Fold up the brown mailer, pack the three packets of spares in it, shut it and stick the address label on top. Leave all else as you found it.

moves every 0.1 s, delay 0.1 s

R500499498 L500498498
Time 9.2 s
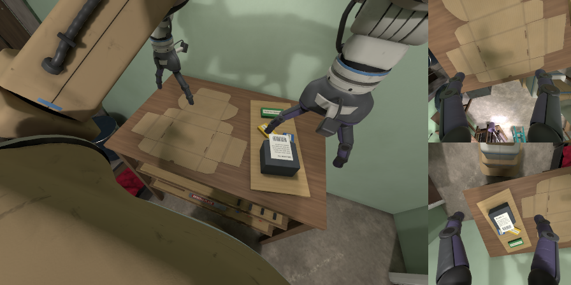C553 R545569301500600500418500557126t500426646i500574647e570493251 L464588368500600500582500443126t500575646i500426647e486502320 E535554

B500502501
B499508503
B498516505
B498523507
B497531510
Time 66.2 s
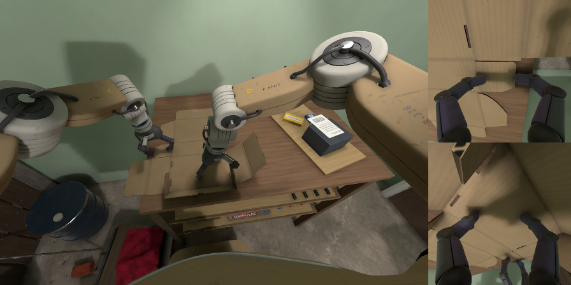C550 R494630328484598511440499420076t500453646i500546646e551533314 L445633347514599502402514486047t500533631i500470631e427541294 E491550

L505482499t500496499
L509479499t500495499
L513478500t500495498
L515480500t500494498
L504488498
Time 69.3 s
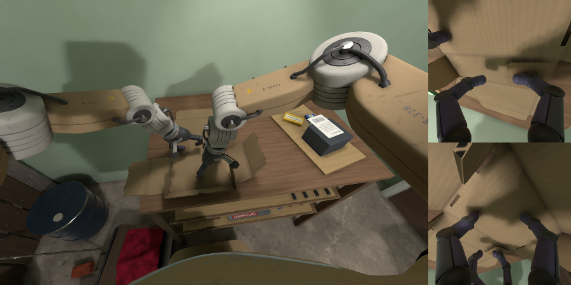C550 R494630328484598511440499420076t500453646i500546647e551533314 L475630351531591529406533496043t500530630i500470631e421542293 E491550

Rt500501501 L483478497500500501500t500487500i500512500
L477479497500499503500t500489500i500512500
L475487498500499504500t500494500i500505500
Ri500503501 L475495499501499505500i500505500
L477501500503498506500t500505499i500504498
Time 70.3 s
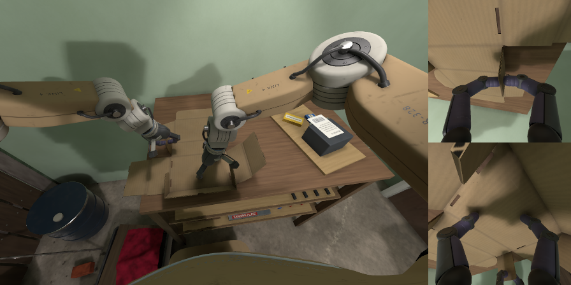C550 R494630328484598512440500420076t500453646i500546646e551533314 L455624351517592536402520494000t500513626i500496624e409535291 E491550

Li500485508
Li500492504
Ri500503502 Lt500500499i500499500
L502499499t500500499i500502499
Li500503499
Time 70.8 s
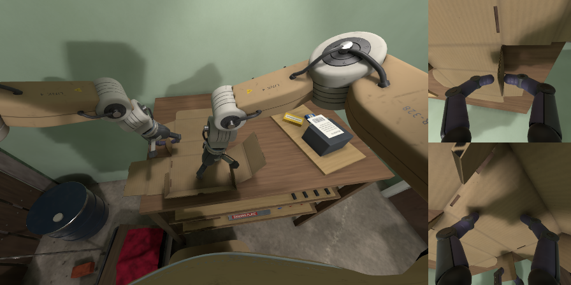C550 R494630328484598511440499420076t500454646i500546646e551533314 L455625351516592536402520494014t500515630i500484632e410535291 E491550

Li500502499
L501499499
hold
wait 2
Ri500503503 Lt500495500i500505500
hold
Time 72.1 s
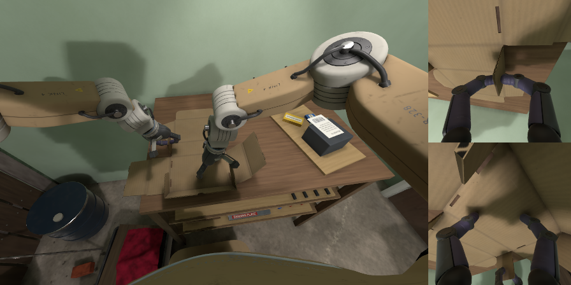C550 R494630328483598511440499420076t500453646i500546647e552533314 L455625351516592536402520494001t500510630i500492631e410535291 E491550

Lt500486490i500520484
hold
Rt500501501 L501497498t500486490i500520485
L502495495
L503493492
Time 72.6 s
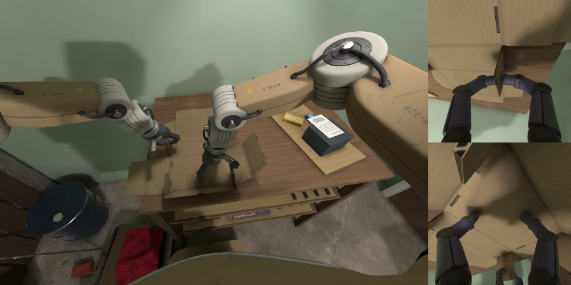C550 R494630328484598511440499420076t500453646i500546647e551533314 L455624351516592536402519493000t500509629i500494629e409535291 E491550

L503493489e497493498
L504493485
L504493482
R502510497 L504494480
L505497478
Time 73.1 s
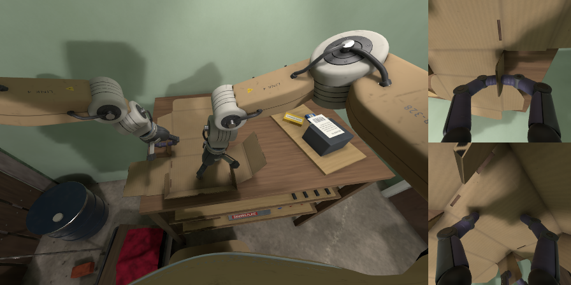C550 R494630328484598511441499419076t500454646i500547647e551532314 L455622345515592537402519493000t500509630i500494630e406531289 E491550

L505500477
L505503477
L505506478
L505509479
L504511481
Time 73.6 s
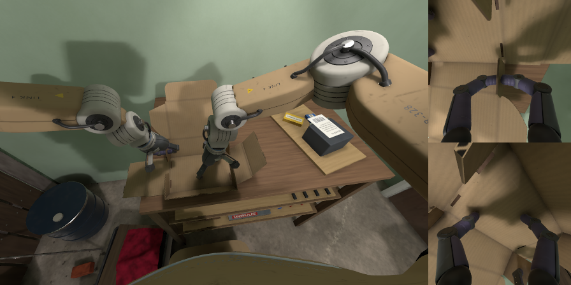C550 R494630328484598511441500419076t500454646i500547647e551533314 L457622336515591537402519494000t500509629i500494630e403532288 E491550

Rt500499500 L503513483
Ri500502501 L503513486e500507501
L503513488e502505501
L502510492e500506501
hold
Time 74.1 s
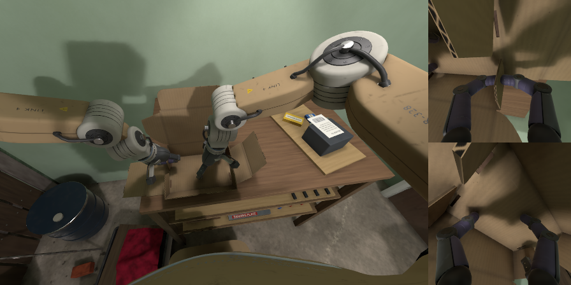C550 R494630328484598511441499419076t500454646i500546646e551533314 L458627330515592537402519493000t500509629i500494630e403534289 E491550

L501500500
L501493505
L500488510
R502510498 L499486515
Ri500503502 L499488517
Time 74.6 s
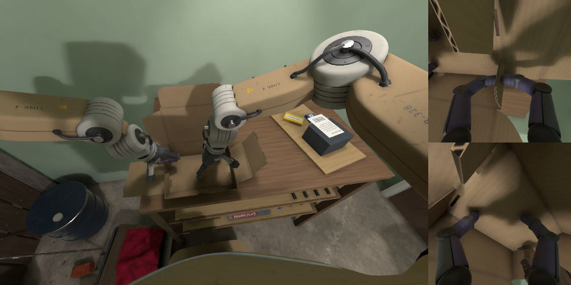C550 R494630328484598511441500419076t500453646i500546646e551533314 L458625332516592536402519493000t500509629i500494630e404532289 E491550

L499490519
L500493516
L501495509
hold
hold
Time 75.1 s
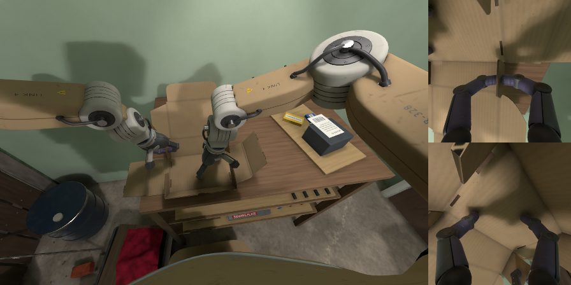C550 R494630328484598511441499419076t500453646i500546646e551532314 L456621339516592536402519493000t500509629i500494630e405531289 E491550

hold
L502498501t500493496i500511493
L502497502t500500499i500501500
Ri500503503 L502489501t500502500i500498500
L501479499t500504500i500496500
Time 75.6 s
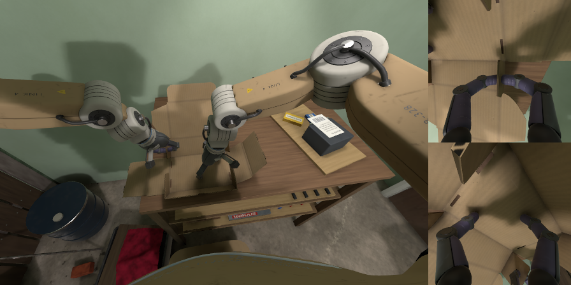C550 R494630328484598511441499419076t500454646i500546646e551532314 L457620340516592536402520494001t500511630i500493631e405530289 E491550

Rt500501500 L496469496t500510500i500488499
R502511498 L490467492500502500500t500518501i500481499e485477490
L484474489501513499500t500512501i500485500e475482485
L481485489503525498500t500506501
Ri500502501 L479492488505531498500
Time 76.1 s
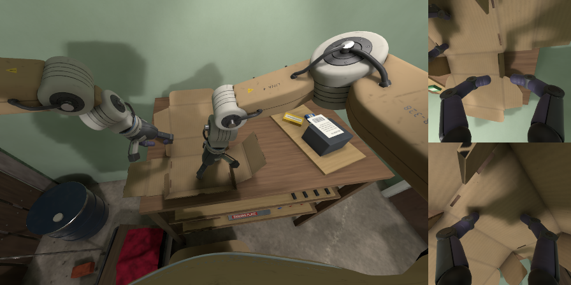C550 R494630328483598510441498419076t500454646i500546647e551533314 L451607336524591535403521512034t500526631i500476630e393522282 E491550

L479494488505534497500t500499500
L481497488506535497500t500499499
R502510498 L483502489507534497500
L489512489510532496500e482512486
L494521488513532494500e485518489
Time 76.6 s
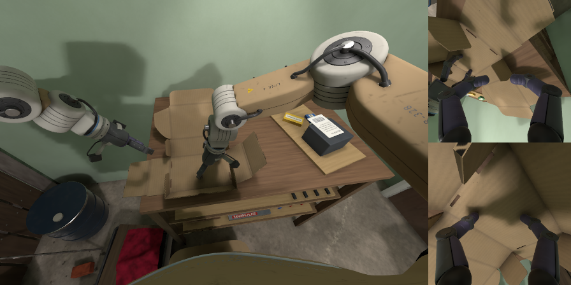C550 R494630328484598511441499419076t500454646i500546646e552533314 L443607330545586525426521563034t500525630i500475630e381524273 E491550

Rt500500501 L496526488515532493500e488523492
L496527488516532492500e494523496
L497526489515531492500e499526500
L497524489514529493500e502526503
L499515493510518496500e502518503
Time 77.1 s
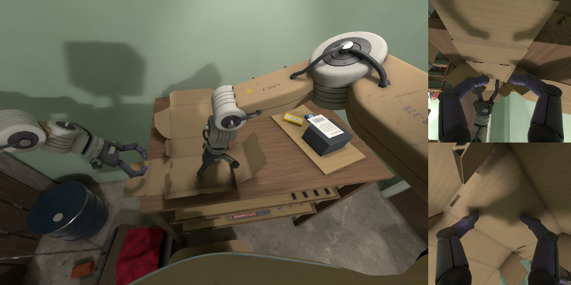C550 R494630328484598511441499419076t500454646i500546646e552533314 L441622323569572511481503598034t500525630i500475630e376539270 E491550

L501505497504506499500
hold
hold
L501498500
hold
hold
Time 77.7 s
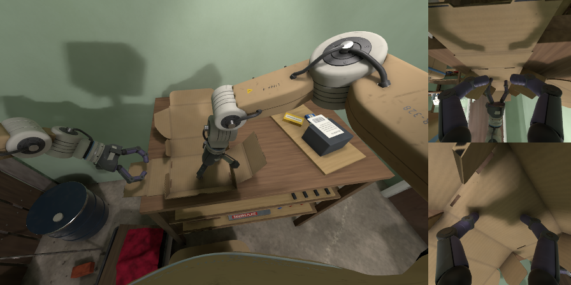C550 R494630328484598511441499419076t500454646i500546646e551533314 L441623323570570510486500599034t500525630i500475630e376540270 E491550

L501498501
hold
Rt500501500
L501499499
hold
Lt500503502i500497503
Lt500521510i500479511
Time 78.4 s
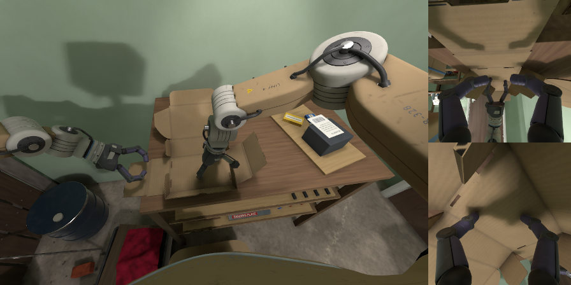C550 R494630328484598511441499419076t500454646i500546646e552533314 L441623323570571510486500599034t500525630i500475630e377540270 E491550

Lt500548509i500450511
Lt500563498i500433498
Lt500554487i500443487
Lt500530487
Lt500513492
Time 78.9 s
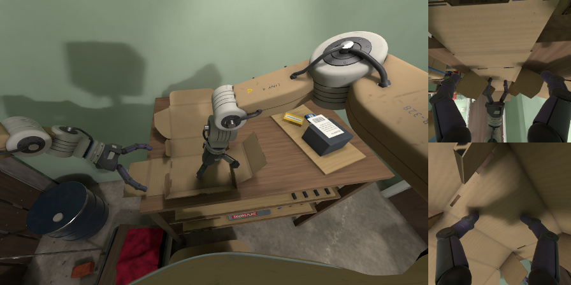C550 R494630328484598511441499419076t500454646i500546646e552533314 L441623323570571510486500599126t500594631i500405634e377540270 E491550

hold
hold
Ri500501502 L509509499
L517518499
L521519500500499500500
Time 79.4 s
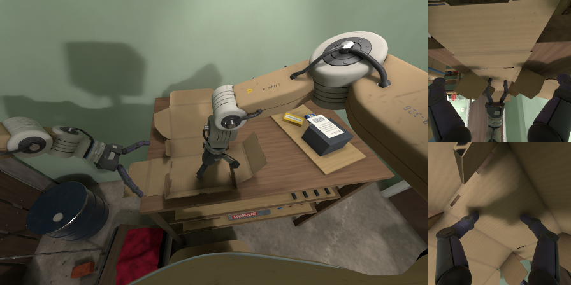C550 R494630328484598511441499419076t500454646i500546646e552533314 L442625323570570510486500599126t500601627i500399630e377541270 E491550

L521516501
L522513502
L521509502
L521504502
L520501502
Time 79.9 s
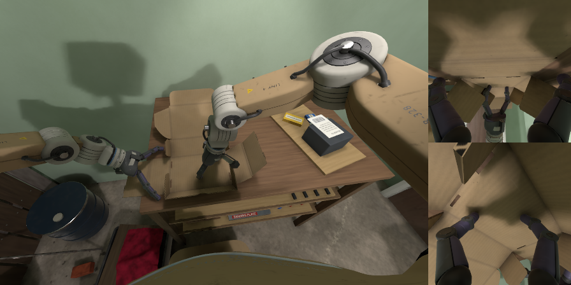C550 R494630328484598511441499419076t500454646i500546646e552533314 L454634324570570510485500599126t500601627i500399630e384549276 E491550

L519499502
L518499501
Rt500501501 L512499500
hold
Rt500501501
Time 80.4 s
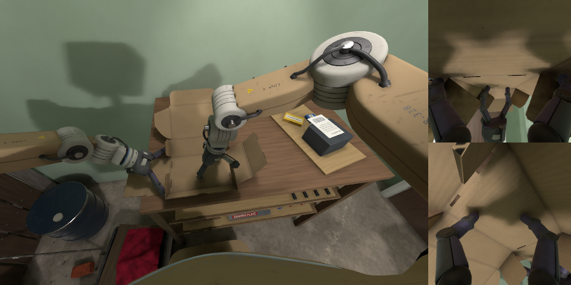C550 R495630328484598510441499419076t500453646i500546646e552533314 L461634325570571510486500599126t500602626i500398629e388550278 E491550

Li500499500
L507497500t500493506i500499500
Ri500502502 L506494499t500487511i500501501
L505491498
Ri500502502 L506489497500500499500t500489509
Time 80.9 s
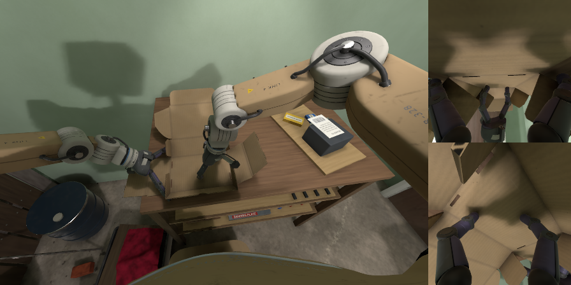C550 R495630328484598511441499419076t500453646i500546647e552533314 L461634325570570511485500599126t500598630i500396627e387549278 E491550

L506488496t500484511
Rt500501500 L505488496500501499500t500491506
L505488496500502499500t500494503i500508506
L505489496t500493503i500516511
Ri500502502 L504488497500502499500t500489505i500520513
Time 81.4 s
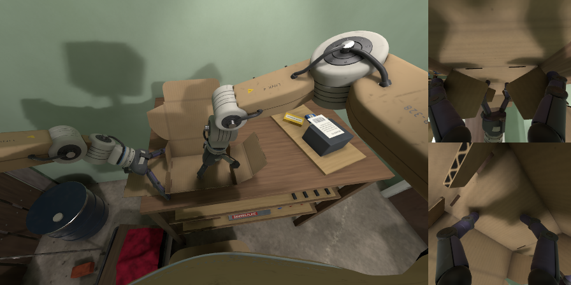C550 R495630328484598511441499419076t500453646i500546647e552533314 L461630324571569512484500599126t500590636i500399630e385547276 E491550

L504487497t500489505i500515510
L504487497501501498500t500488506i500512507
L504490498t500484508i500515506
Rt500501500 Lt500484508i500515506
hold
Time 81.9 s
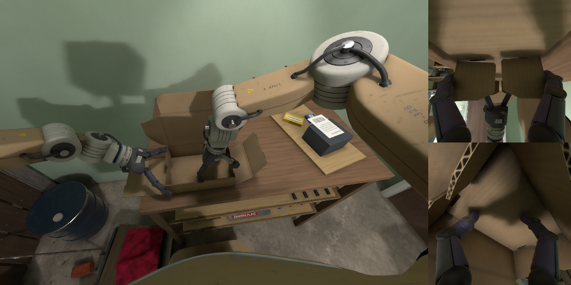C550 R494630328484598511441499419076t500454646i500546647e552533314 L461626323573568511485500599126t500580642i500415640e383546275 E491550

Ri500502501 Lt500487506i500510504
hold
hold
R501492499t500506497i500495496
R501484499t500510492i500488487 Li500510504
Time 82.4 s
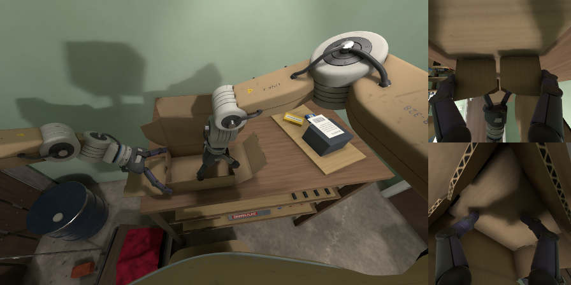C550 R495630328484598511441499419076t500454646i500546646e552533314 L461626323572568512484499599126t500579643i500416640e383546275 E491550

R502471499t500512486i500487485 Lt500486505i500513506
R506461499t500511487i500488488
R511454500499503501500t500508492i500489495
R517454501497508501500i500496498
R528465503492518503500t500502499i500495499e532481499 Lt500490504i500516507
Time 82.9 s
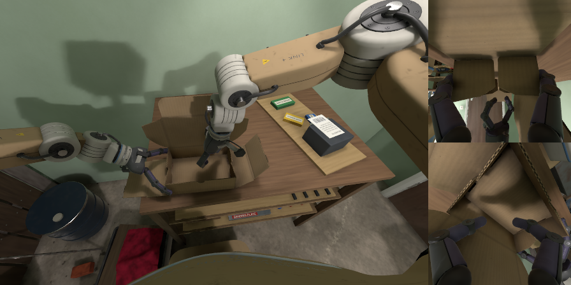C550 R498610328484598511436498423039t500471630i500527631e559520313 L461625322573568511485500599126t500575645i500413638e383546274 E491550

R538476505488528505500t500503500
R543482506486533506500t500497504i500493498
R544483506486533506500t500503500i500498500
R545486505486530508500t500503499
R548489505487526511500
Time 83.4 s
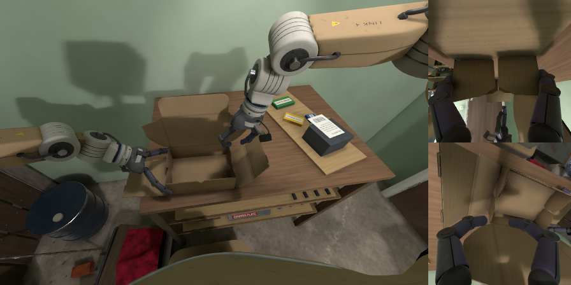C550 R520599331475597498407476471032t500474631i500523630e586518312 L461625322573568511485500599126t500576645i500413638e382545274 E491550

R554496506490515518500
R560506507494505523500e574527466 Li500517507
R553520506497500520500e553527470
R540531505498500513500 L500499499
R517537502499500506500
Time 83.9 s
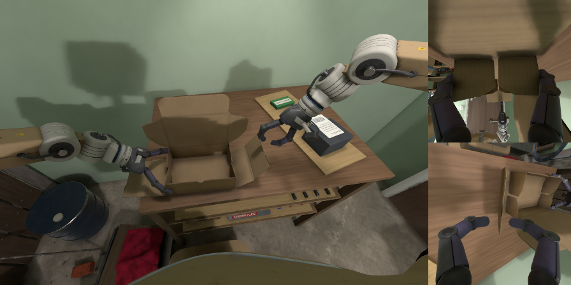C550 R545606335446584491417445488031t500475630i500523630e616531298 L461625322573568511485499599126t500576645i500414638e382546275 E491550

R499538499500500503500
R485525497
R477511495
R466502494500501501500i500501501
R459499493
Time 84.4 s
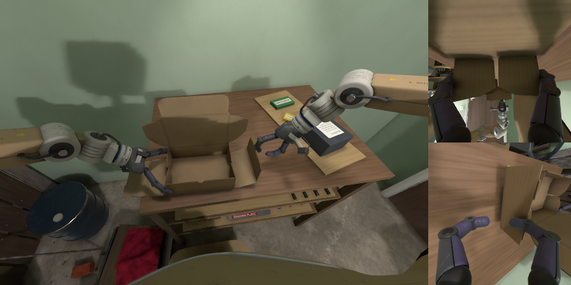C550 R537617334442581491420442488032t500475630i500524630e613539301 L461625322573568511485499599126t500576645i500414638e382546274 E491550

R454495493500500502500e477501516 L500499499499500500500
R455493492
R460495493 Lt500490503i500517507
R465499493
R473503495501500498500
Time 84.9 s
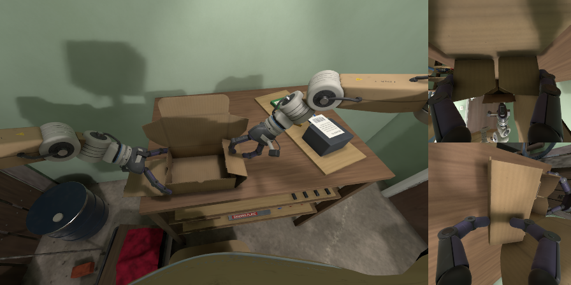C550 R516615331441580491421440488031t500477628i500525631e601540308 L461625322573568511486499599126t500577644i500415638e382546275 E491550

R479508496501500494500
R486512497501500490500t500496504
R492513497502500487500i500498500
R496512497502500485500t500499502
R497512498502500482500t500501501
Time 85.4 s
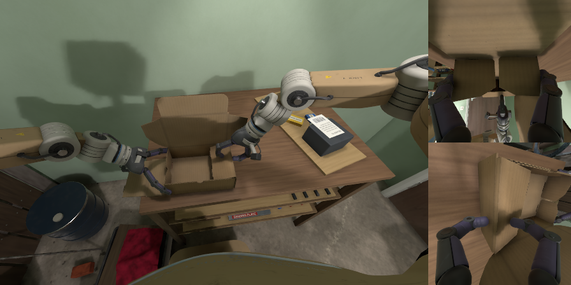C550 R510620330454589493412454487035t500473630i500525630e591539313 L461626322572568511486499599126t500577644i500415638e382546274 E491550

R498512498503500481500
R499510499504500482500t500503500i500498501
R500510499509500484500
R501510499515501488500t500504499
R501511499519502490500e473498500
